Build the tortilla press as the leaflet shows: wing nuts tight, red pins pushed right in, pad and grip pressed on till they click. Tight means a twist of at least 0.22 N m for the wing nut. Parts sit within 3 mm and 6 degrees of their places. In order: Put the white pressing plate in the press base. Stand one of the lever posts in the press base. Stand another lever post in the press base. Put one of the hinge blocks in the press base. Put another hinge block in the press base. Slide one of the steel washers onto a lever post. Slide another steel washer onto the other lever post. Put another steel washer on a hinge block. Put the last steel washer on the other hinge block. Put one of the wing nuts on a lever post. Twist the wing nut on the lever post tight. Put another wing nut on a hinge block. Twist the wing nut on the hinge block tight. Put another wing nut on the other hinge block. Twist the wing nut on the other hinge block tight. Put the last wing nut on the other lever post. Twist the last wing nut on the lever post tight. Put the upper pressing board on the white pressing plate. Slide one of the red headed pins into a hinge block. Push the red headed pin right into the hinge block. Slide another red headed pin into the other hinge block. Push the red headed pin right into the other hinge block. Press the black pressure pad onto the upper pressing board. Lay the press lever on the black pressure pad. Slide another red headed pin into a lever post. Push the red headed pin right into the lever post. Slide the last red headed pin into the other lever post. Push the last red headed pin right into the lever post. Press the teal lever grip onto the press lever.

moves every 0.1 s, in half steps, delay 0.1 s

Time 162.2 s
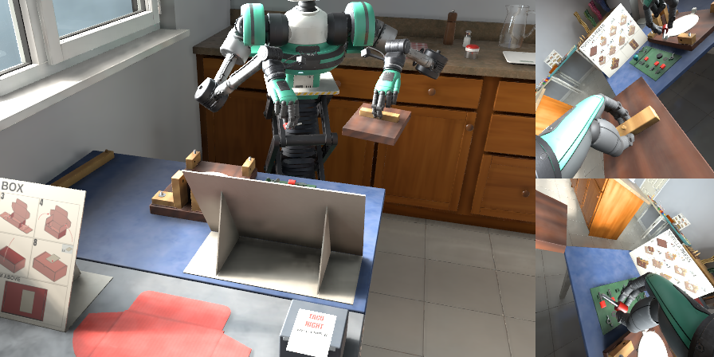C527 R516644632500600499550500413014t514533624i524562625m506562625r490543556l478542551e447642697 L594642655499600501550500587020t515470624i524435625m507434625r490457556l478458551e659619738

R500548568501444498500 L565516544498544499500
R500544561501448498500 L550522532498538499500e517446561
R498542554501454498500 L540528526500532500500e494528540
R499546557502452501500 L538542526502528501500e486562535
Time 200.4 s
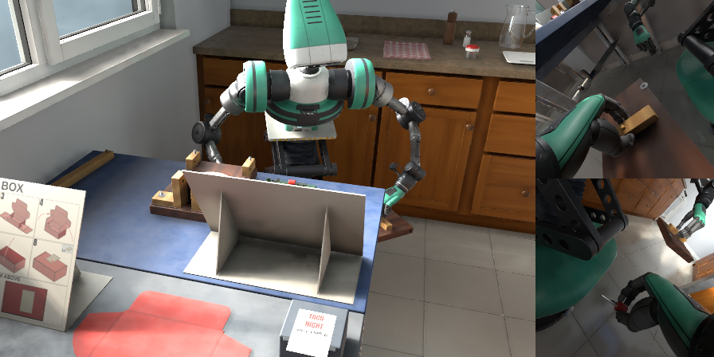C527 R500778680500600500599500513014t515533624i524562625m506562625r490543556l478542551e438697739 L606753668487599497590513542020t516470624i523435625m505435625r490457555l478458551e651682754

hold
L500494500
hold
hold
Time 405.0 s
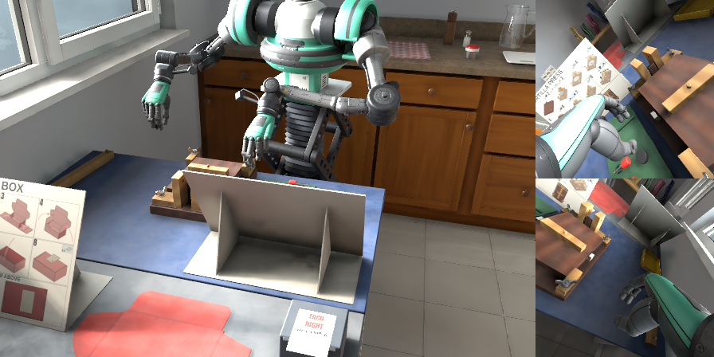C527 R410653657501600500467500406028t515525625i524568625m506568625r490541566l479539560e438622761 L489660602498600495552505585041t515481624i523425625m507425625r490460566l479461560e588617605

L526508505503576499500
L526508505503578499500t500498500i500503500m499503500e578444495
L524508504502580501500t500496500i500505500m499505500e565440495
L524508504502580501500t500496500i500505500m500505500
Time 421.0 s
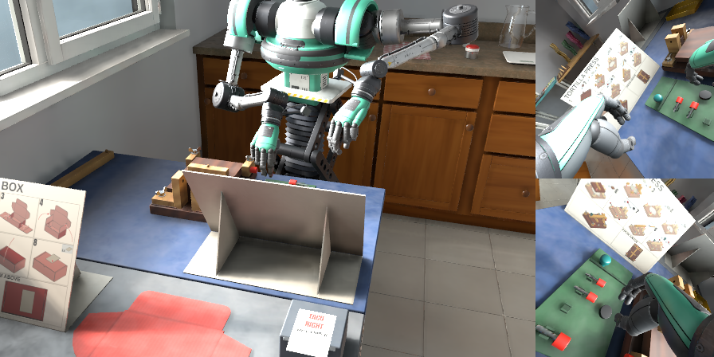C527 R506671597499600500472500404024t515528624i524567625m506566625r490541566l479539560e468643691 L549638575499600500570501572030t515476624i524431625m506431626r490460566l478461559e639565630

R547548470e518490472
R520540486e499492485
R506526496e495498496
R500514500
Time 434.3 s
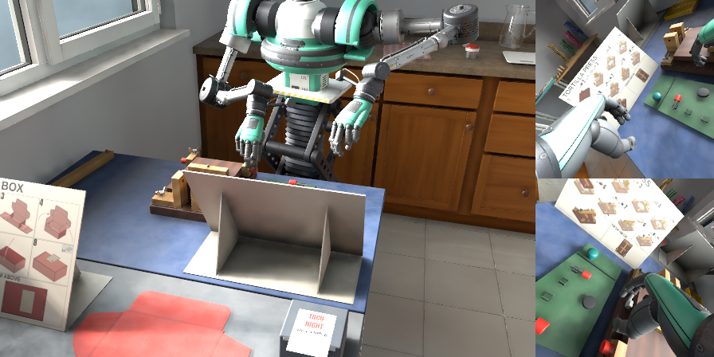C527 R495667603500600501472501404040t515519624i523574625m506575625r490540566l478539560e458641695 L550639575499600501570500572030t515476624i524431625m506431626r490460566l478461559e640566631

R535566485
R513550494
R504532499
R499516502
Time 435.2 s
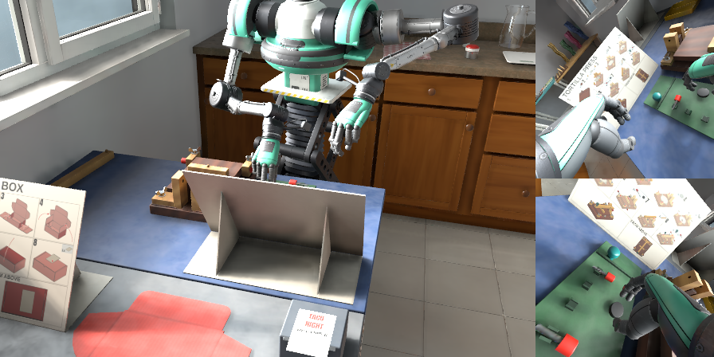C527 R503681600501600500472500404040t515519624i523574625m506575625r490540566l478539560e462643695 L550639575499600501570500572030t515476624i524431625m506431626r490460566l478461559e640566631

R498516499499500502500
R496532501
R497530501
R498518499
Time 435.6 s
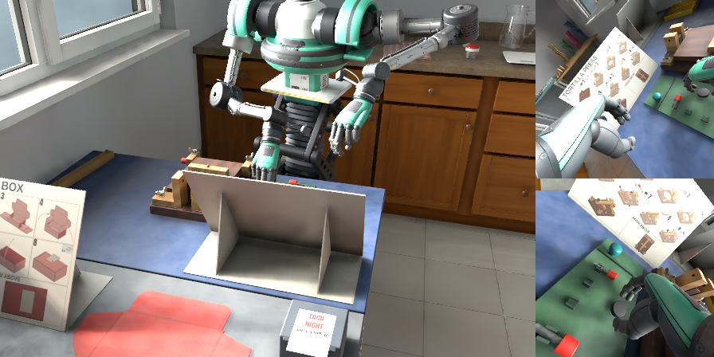C527 R502685600500600500472500404040t515519624i523574625m506575625r490540566l478539560e463643696 L550639575499600501570500572030t515476624i524431625m506431626r490460566l478461559e640566631

hold
hold
R501500503t500503500i500497500m500498500
Rt500505500i500495500m500496500
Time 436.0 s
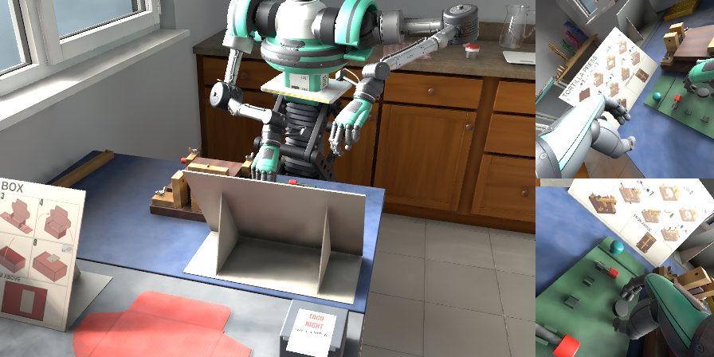C527 R502686600500600500472500404039t515520624i523574625m506574625r490540566l478539560e463643696 L550639575499600501570500572030t515476624i524431625m506431626r490460566l478461559e640566631

Ri500495500m500496500
Rt500504500i500495500m500496500
Rt500503500i500495500m500496500
Rt500504500i500494500m500496500
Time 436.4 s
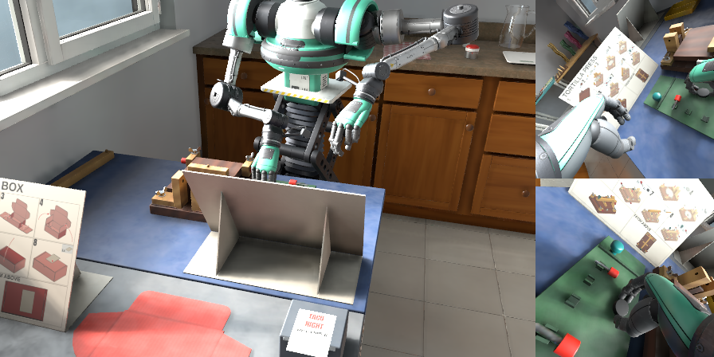C527 R502686600500600500472500404029t515525624i524568626m506569625r490540566l478539560e463644696 L550639575499600501570500572030t515476624i524431625m506431626r490460566l478461559e640566631

Rt500499500i500500499m500496500
Ri500501499m500495500
Rt500506499i500495499m500499500
Rt501517496i499490498m500496498r500500498l501501498
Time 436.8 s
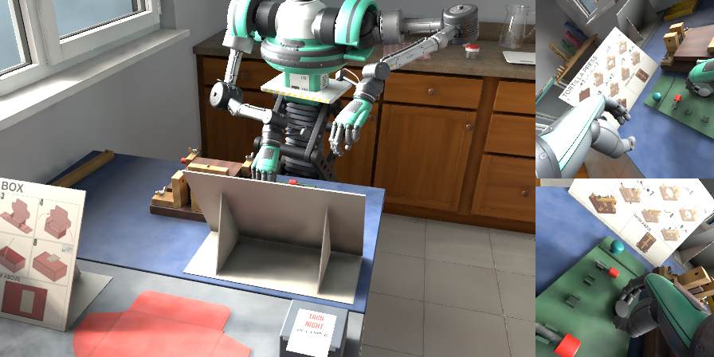C527 R502686600500600500472500404027t515524624i524566625m506566626r490540566l478539560e463644696 L550639575499600501570500572030t515476624i524431625m506431626r490460566l478461559e640566631

Rt502521495i499489498m500494497r500500497
Rm500493497r500500497l501500497
Ri498489497r500500497l501500497
Rt503519495m500492497r500500497
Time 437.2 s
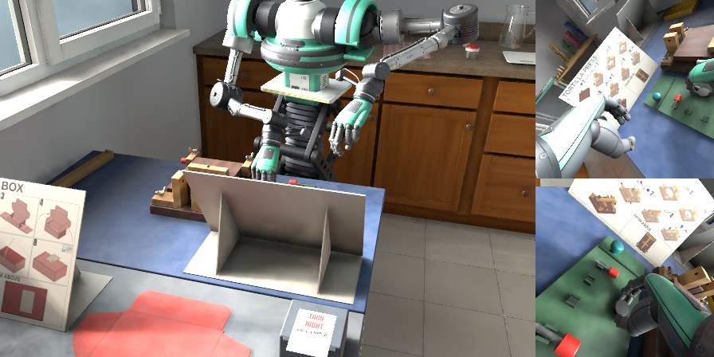C527 R502686600500600500472500404024t514526624i524566626m506566625r490540562l479539556e463644696 L550639575499600501570500572030t515476624i524431625m506431626r490460566l478461559e640566631

Rt503520494i498488497r500500497l500500498
Rr500500497l500500498
Rt503521494l500500498
R500496500i498487496m500491497r500501497l500501498
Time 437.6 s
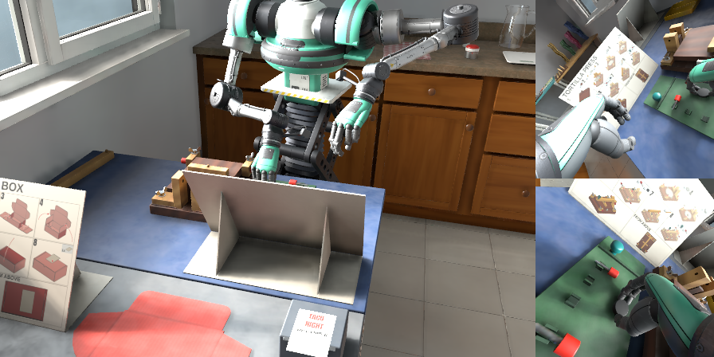C527 R502686600500600500472500404024t515527624i525566626m506566625r491540559l479540554e463644696 L550639575499600501570500572030t515476624i524431625m506431626r490460566l478461559e640566631

R498474499t503522493l500501498
R489450501
R464428507i497486495m500491496r499501499l500501499e466488499
R434418513t504524492m500490496
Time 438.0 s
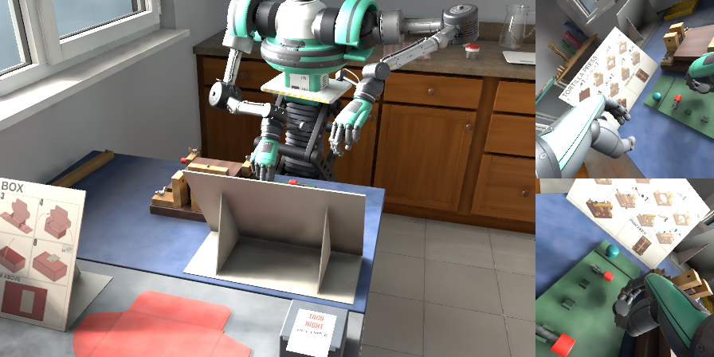C527 R499677600500600500472499404024t515527624i525565626m506566625r490541557l479541552e460642696 L550639575499600501570500572030t515476624i524431625m506431626r490460566l478461559e640566631

R409424517t504525492i497485495r499502499l500501499
R398434520
R392442520500502500500
R389448521
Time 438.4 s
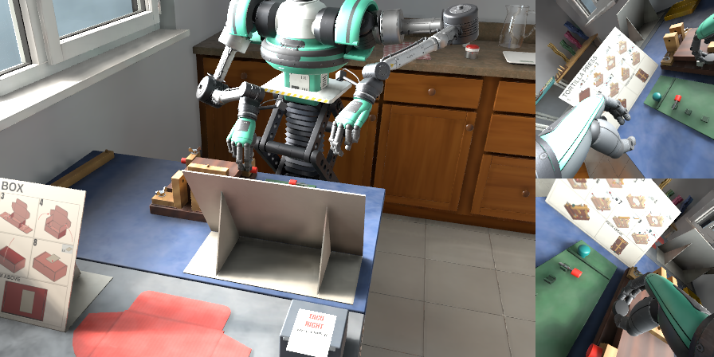C527 R478662604500600499471499404024t515526624i524565626m506565625r490543556l478542551e447639701 L550639575499600501570500572030t515476624i524431625m506431626r490460566l478461559e640566631

R389458521
R395472521e445472538
R420498517
R448520510
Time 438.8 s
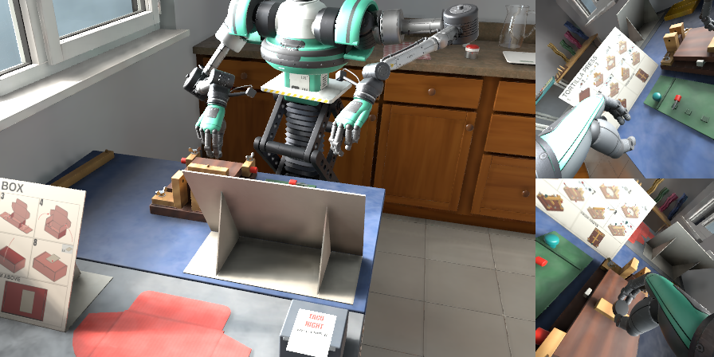C527 R457657608500600499471499404024t515526624i524565626m506565625r490543556l478542551e436634709 L550639575499600501570500572030t515476624i524431625m506431626r490460566l478461559e640566631

R475526504
R493516502
R498508499
hold
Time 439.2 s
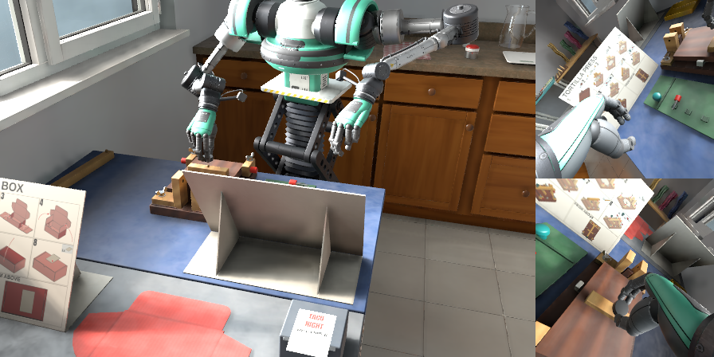C527 R453661609500600499471499404024t515526624i524565626m506565625r490543556l478542551e435634712 L550639575499600501570500572030t515476624i524431625m506431626r490460566l478461559e640566631

hold
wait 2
R502502501
R502506501
R500510500
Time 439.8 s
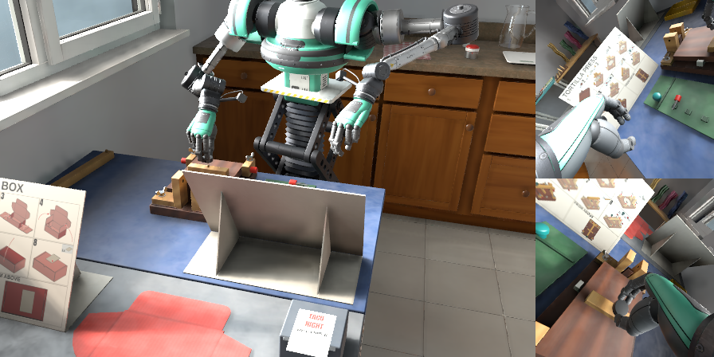C527 R454661609500600499471499404024t515526624i524565626m506565625r490543556l478542551e436634712 L550639575499600501570500572030t515476624i524431625m506431626r490460566l478461559e640566631

R500510500
R500510500
R500510500
R500510500t505525492
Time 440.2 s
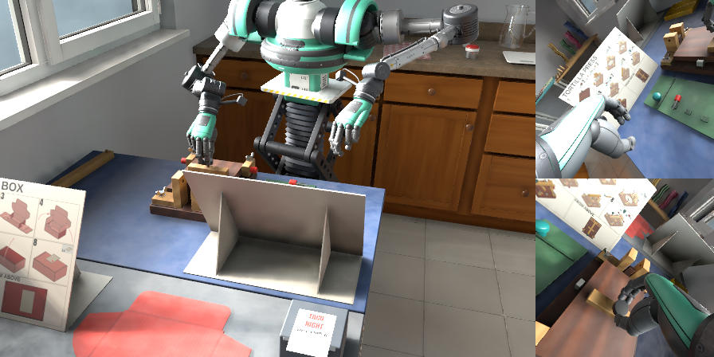C527 R454664609500600499471499404024t515526624i524565626m506565625r490543556l478542551e436634712 L550639575499600501570500572030t515476624i524431625m506431626r490460566l478461559e640566631

R500508500
R500508500
R500510500
R500512500
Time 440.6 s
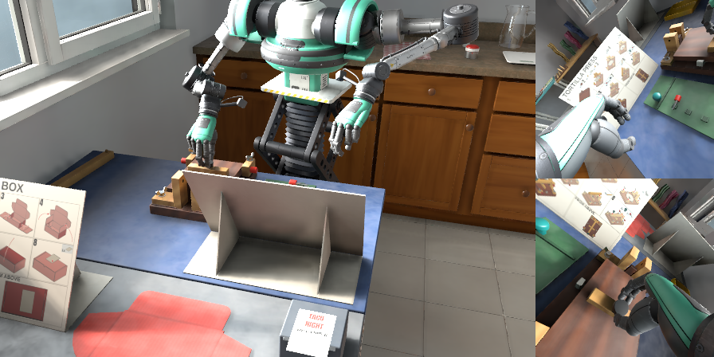C527 R453666609500600499471499404024t516526624i524565626m506565625r490543556l478542551e436635713 L550639575499600501570500572030t515476624i524431625m506431626r490460566l478461559e640566631

R500510500
R501508503
hold
R502506501
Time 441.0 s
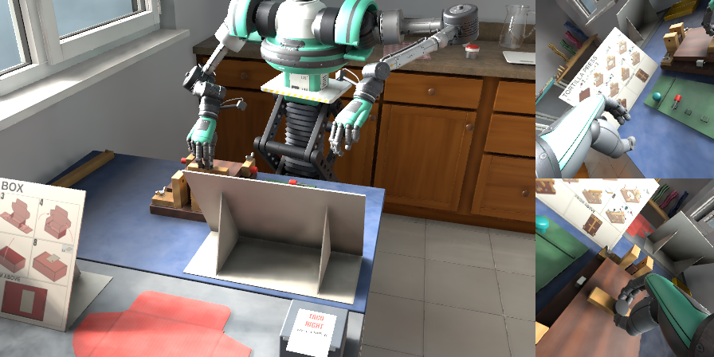C527 R453667608500600499471499404024t516526624i524565625m506565625r490543556l478542551e437635713 L550639575499600501570500572030t515476624i524431625m506431626r490460566l478461559e640566631

hold
hold
R500500500500500500500t503525491m499492497
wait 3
Rt502516496i498491498m500496499
Rt500503500i500498500m500499500
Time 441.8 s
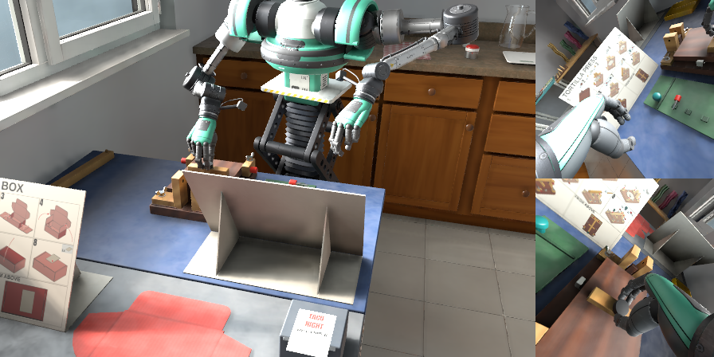C527 R453667608500600499471499404026t516525625i524566626m505565625r490543556l478542551e437635713 L550639575499600501570500572030t515476624i524431625m506431626r490460566l478461559e640566631

R500500500t500499500i500501500m500501500
Rt500499500i500501500m500501500
Rt500499500i500502500m500502500
Rt500498500i500502500m500503500
Rt500494500i500507500m500507500r500498502l500499502
Rt500495500r500499504l500499503
Rt500497500r501497505l501498506
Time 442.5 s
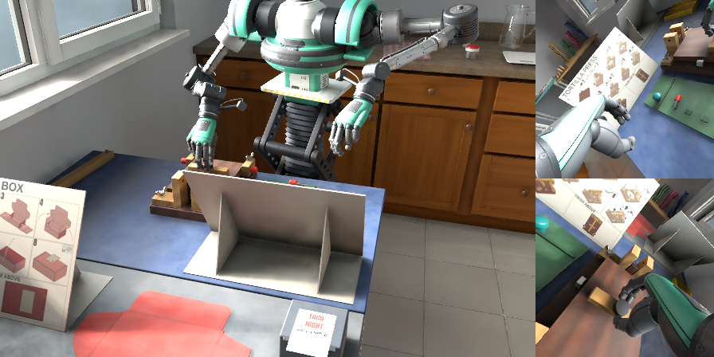C527 R453667608500600499471499404036t516520625i524572626m506571625r490542557l478541552e437635713 L550639575499600501570500572030t515476624i524431625m506431626r490460566l478461559e640566631

Rm501502501r500499506l500499504
Rl500500503
Rm501501500r500501503l500500502
R500492500r500500502
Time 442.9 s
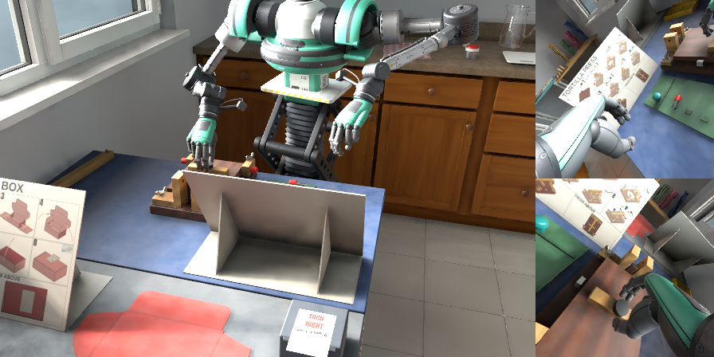C527 R453667608500600499471499404040t515519625i524574626m506574626r490540564l478540557e437635713 L550639575499600501570500572030t515476624i524431625m506431626r490460566l478461559e640566631

R502476501501500498500r500500502l501500501
R502452501l501500501
R502424501
R502408501l500499501
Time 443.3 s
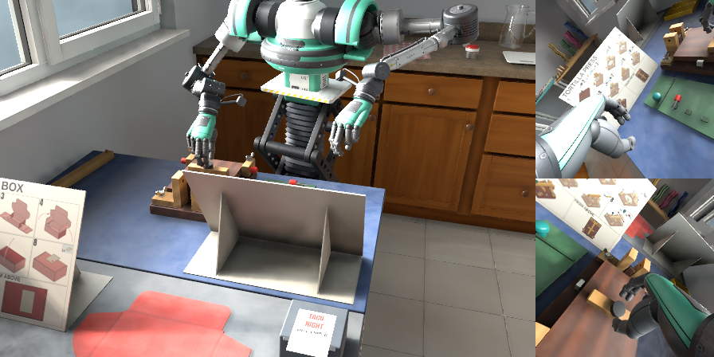C527 R454660609500600499471499404041t515519625i524574626m507574625r490540566l479540559e435633711 L550639575499600501570500572030t515476624i524431625m506431626r490460566l478461559e640566631

R500404500
R500414500
R500436500
R500460500
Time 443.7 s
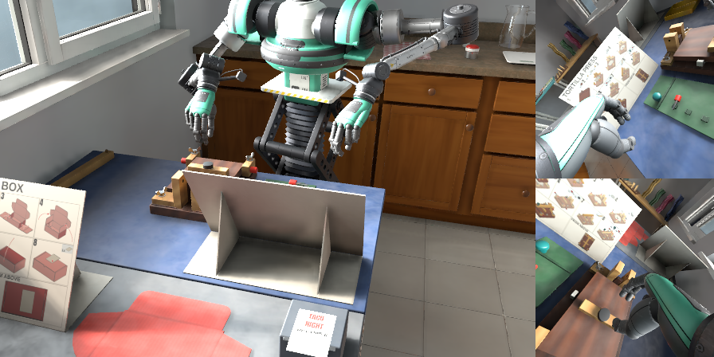C527 R454641609500600499471499404041t515519625i524574626m507574625r490540566l478539560e433630704 L550639575499600501570500572030t515476624i524431625m506431626r490460566l478461559e640566631

R500476500
R500488500
R500496500
hold
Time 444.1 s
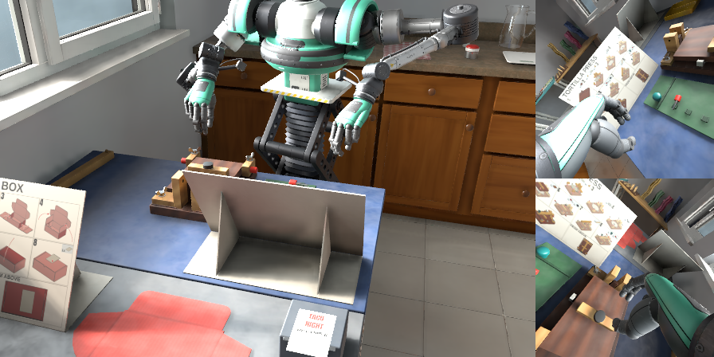C527 R454636609500600499471499404041t515519625i524574626m507574625r490540566l478539560e433629702 L550639575499600501570500572030t515476624i524431625m506431626r490460566l478461559e640566631

hold
hold
R500510500e503510499 L500508500501500498500e497502497
R500526500e508534496 L500526500e493510495
R500544500e511556493 L500544500e491518495
